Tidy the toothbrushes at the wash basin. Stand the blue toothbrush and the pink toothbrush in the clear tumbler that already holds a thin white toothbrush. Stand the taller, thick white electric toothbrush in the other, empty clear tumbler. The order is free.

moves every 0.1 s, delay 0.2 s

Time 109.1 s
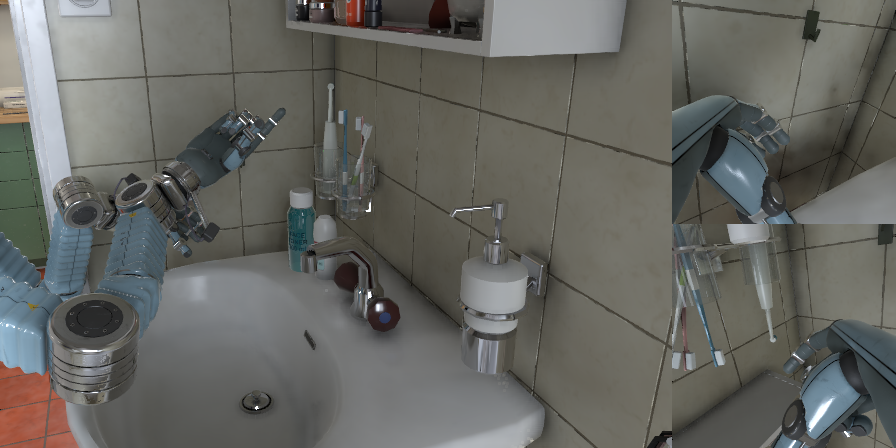C520 R474543497573432489518503598071t517524627i516655627m507569582r491563572l480561563e436586393 L433607526572569490493494400108t516477626i525345627m507345627r489344622l472344603e361637509

hold
hold
hold
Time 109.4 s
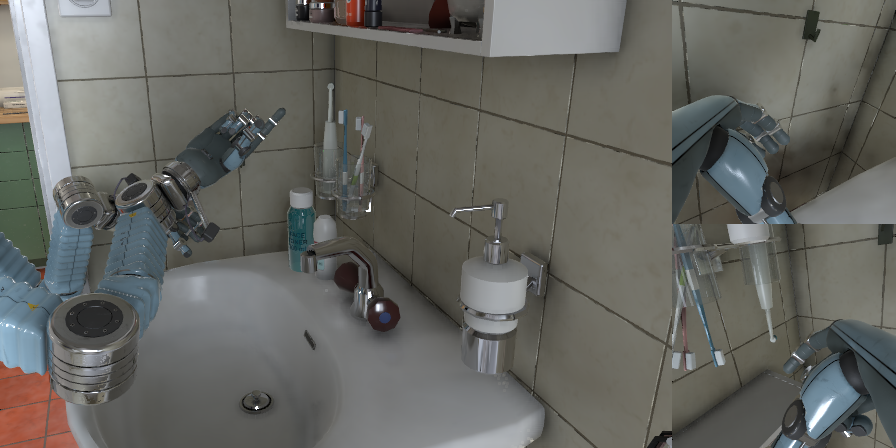C520 R474543497573432489518503598071t517524627i516655627m507569582r491563572l480561563e436586393 L433607526572569490493494400108t516477626i525345627m507345627r489344622l472344603e361637509

done
